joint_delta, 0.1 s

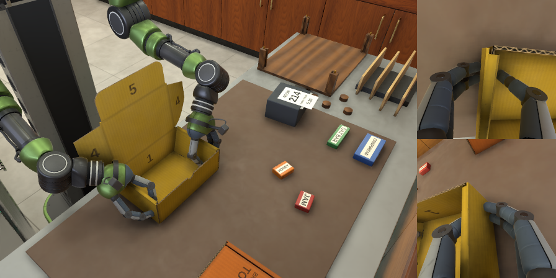R joints -6 -5 77 84 -52 32, 549 -50 49, 71 31 -63, 12 -94 -32, 5, tips 0 -15 144, 12 4 143, -12 11 146. L joints 6 -3 88 46 -75 80, 502 176 37, 24 -6 -97, 15 -98 9, 23, tips 0 23 144, 12 -16 145, -12 -17 145. Torso joints 725. Base. Camera 995 -258 733, -54 49 -68, 67 74 0

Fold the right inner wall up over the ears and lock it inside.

R502500500501498499495t500520491i500481488m500491496 L501500500499499499477t500477491i500514495m500513496 B500500500
